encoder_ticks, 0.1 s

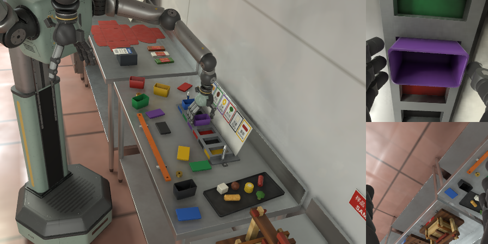R joints -14 146 35 102 -84 54 41, 456 -311 549, 0 0 -100, 0 100 0, 126, tips 0 -75 145, 23 74 147, 0 74 147, -23 74 147. L joints 83 35 -114 55 -64 10 -16, 629 371 59, 0 0 -100, 63 77 0, 97, tips 0 58 145, 23 -56 147, 0 -56 147, -23 -56 147. Torso joints 821. Base. Camera 1215 -1037 1101, -36 73 -58, 86 50 11
1884,3713,2449,3204,1093,2664,2511,126,0,-75,145,23,74,147,0,74,147,-23,74,147,2994,2444,754,2674,1324,2167,1872,97,0,58,145,23,-56,147,0,-56,147,-23,-56,147,821,0,0,2048

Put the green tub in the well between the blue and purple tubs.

1885,3712,2450,3205,1093,2664,2511,126,0,-75,145,23,74,147,0,74,147,-23,74,147,3021,2462,762,2706,1298,2162,1878,97,0,59,145,23,-57,146,0,-57,146,-23,-57,146,821,0,0,2048
